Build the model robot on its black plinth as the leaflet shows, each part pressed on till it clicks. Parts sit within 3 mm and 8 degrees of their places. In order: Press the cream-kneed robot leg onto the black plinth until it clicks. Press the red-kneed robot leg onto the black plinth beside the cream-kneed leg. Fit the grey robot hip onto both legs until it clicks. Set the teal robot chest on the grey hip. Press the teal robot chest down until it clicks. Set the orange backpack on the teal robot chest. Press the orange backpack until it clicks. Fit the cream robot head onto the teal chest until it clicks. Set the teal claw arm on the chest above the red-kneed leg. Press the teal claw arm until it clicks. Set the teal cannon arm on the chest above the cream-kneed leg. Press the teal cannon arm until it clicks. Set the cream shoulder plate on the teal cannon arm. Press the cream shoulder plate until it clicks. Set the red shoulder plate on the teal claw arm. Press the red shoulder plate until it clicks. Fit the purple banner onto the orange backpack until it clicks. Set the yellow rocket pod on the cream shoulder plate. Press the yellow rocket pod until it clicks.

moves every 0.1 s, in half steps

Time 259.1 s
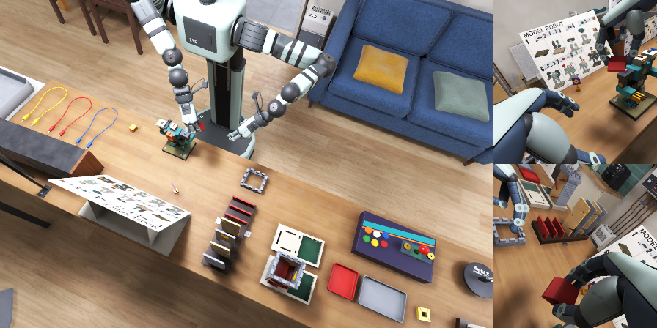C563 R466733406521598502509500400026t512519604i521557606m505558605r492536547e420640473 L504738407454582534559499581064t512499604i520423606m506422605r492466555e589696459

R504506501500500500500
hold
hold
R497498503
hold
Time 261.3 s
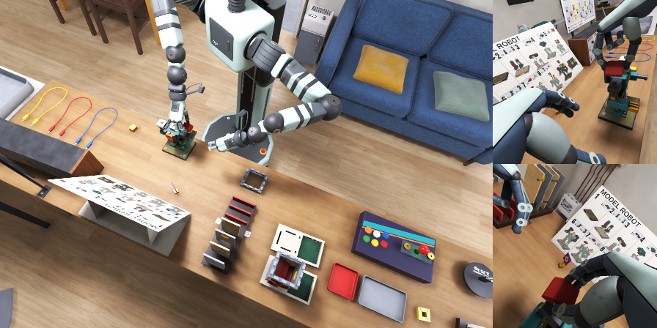C563 R452734408520598493468500405026t512519604i521557606m505558605r492536547e438641488 L487738394471582550586499550064t512499604i520423606m506422605r492466555e585696405

R500498506 B496523460
B497516473
B498507487
hold
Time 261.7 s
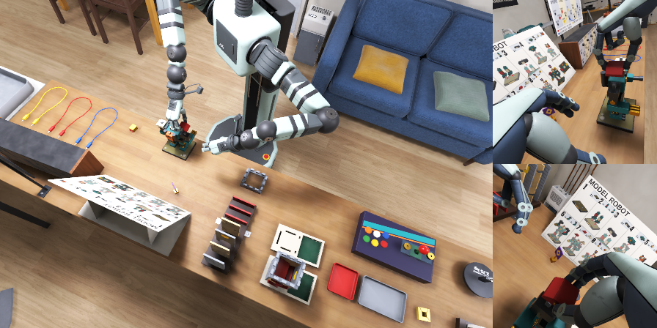C563 R449734409519598491458500409026t512519604i521557606m505558605r492536547e442641490 L482738392477582553591499540064t512499604i520423606m506422605r492466555e581696394

hold
hold
hold
hold
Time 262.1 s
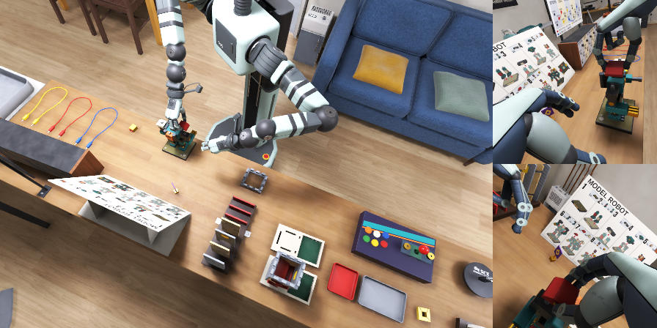C563 R449734410519598491458500409026t512519604i521557606m505558605r492536547e442641490 L481738392477582553591500540064t512499604i520423606m506422605r492466555e581696394

R498510506500502500500
R494520513t503526492i497484495m500488495r499501500
R495524512
R498522506500502500500
